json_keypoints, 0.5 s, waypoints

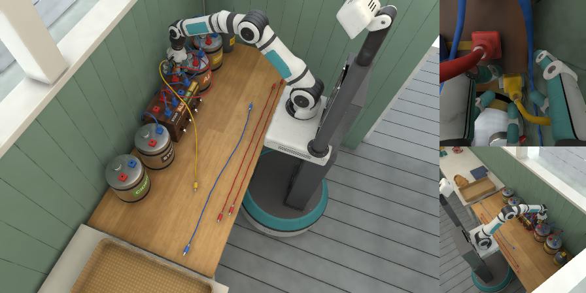R 742 -66 186, 14 7 -99, 58 -82 2, 56, tips 0 -36 146, 56 -18 155, 22 30 146, -20 29 146, -35 -11 146. Base. Camera 66 958 1395, 20 -47 -86, -92 -38 0
{"arm": {"points": [725.5, -74.5, 304.4, 720.3, -35.0, 185.0, 764.2, -97.3, 186.8], "thumb": [0.0, -36.4, 146.4], "index": [56.1, -18.3, 154.6], "middle": [21.6, 29.8, 146.2], "ring": [-20.1, 28.8, 146.3], "little": [-35.0, -11.4, 146.5]}, "base": [0.0, 0.0, 0.000]}

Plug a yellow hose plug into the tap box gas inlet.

{"arm": {"points": [725.5, -75.8, 332.5, 718.7, -33.5, 213.1, 765.8, -100.5, 214.8], "thumb": [0.0, -36.6, 145.8], "index": [42.3, -13.7, 150.5], "middle": [21.8, 30.2, 146.3], "ring": [-27.9, 33.1, 147.5], "little": [-35.4, -11.7, 146.4]}, "base": [-0.1, 0.0, 0.000]}
